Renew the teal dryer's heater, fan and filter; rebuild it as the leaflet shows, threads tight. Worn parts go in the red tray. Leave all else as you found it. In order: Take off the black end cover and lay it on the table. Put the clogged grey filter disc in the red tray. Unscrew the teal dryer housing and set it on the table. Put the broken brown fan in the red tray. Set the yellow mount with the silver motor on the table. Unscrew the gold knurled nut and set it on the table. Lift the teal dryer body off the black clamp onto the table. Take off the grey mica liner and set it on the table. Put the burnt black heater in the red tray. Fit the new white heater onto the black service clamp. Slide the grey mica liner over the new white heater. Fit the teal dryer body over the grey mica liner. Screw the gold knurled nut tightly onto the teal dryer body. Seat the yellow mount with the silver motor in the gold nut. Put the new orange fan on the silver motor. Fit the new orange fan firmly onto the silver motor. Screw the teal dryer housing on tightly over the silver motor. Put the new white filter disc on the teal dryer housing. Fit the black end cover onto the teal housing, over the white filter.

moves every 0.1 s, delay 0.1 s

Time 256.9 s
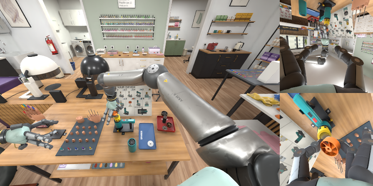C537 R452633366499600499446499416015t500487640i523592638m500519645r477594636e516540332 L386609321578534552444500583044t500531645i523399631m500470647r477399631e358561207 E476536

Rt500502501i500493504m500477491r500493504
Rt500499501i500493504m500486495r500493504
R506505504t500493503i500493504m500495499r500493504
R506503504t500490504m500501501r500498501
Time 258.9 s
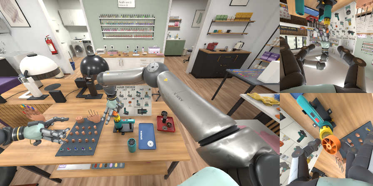C537 R453632367500600500446500416031t500475645i523603629m500523647r477601631e516538331 L398612327578534553444501583060t500540645i523399631m500462647r477399631e358564211 E476536

L528507511500497501500
L528508510500496501500
L529509509501495500500
L529510508501494500500
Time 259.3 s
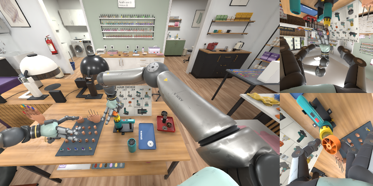C537 R452632367500600500446500416031t500475645i523603629m500524647r477601631e516538331 L408616332576535555441500581061t500540645i523399631m500461647r477399631e359567214 E476536

L528510507500493500500
L528511505500492500500
L530513502500490500500
L528514497500487500500
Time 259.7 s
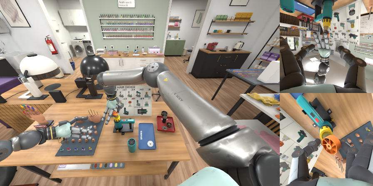C537 R452632367500600500446500416031t500475645i523603629m500524647r477601631e516538331 L422621336569534563432500574061t500540645i523399631m500461647r477399631e359572216 E476536

L527515491500484500500
L525515487500483501500
L525515485500482501500
L526514486501480500500e506521501
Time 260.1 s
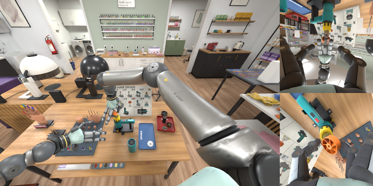C537 R452632367500600500446500416031t500475645i523603629m500524647r477601631e515538331 L432628333554535577418500557061t500540645i523399631m500461647r477399631e360578213 E476536

L527513487501480500500
L529512489501479500500
L530511492501479500500
L531511496500479500500
